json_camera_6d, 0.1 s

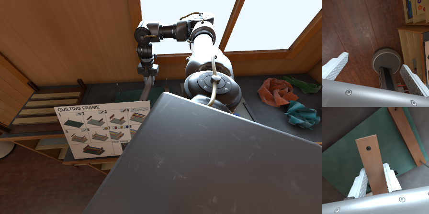R -72 -152 777, 1 61 80, 98 16 -13, 33. L -584 300 128, 0 61 80, 44 -72 55, 110. Base. Head -64 53. Camera 701, 0 -61 -80
{"right": {"position": [-0.072, -0.152, 0.777], "rotation": [0.200, -0.780, 0.593, 0.980, 0.155, -0.126], "gripper": 0.033}, "left": {"position": [-0.584, 0.300, 0.128], "rotation": [-0.900, -0.347, 0.264, 0.436, -0.716, 0.546], "gripper": 0.110}, "base": [0.000, 0.000, 0.000], "head": [-1.120, 0.919]}

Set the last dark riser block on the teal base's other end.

{"right": {"position": [-0.135, -0.151, 0.782], "rotation": [0.081, -0.793, 0.603, 0.997, 0.061, -0.054], "gripper": 0.000}, "left": {"position": [-0.586, 0.301, 0.129], "rotation": [-0.900, -0.347, 0.265, 0.436, -0.716, 0.545], "gripper": 0.110}, "base": [0.000, 0.000, 0.000], "head": [-1.120, 0.919]}
